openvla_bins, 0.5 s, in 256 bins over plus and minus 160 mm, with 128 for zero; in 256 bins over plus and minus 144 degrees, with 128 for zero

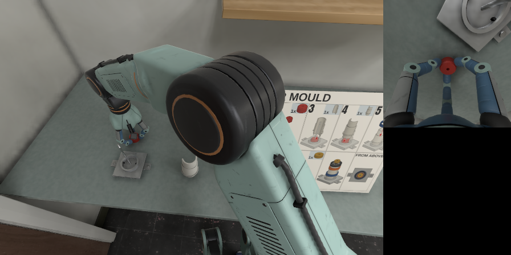R -207 30 631, 0 59 81, -100 -1 1, 30, tips 0 -22 147, 21 12 147, -20 11 147. Base. Camera 1365, 0 -60 -80

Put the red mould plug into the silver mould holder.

129 112 55 128 128 128 25 128 133 126 122 124 125 134 125 125 128 128 128
